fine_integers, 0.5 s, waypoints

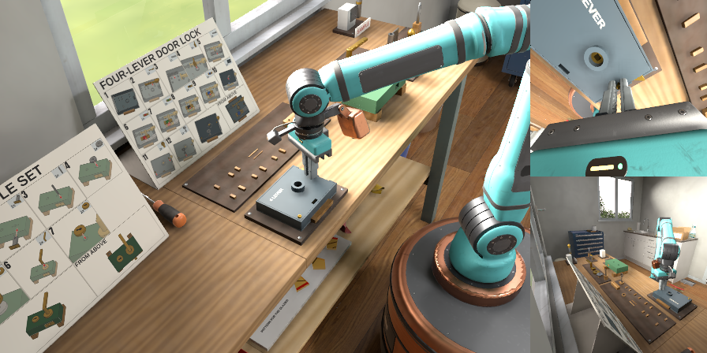R 373 400 906, -2 -3 -100, 98 -20 -1, 8. Camera -285 1117 1737, 57 -50 -65, -69 -72 -5
37323,39963,90622,24244,19788,-580,806

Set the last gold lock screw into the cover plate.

37362,39936,90597,26232,17082,-675,0
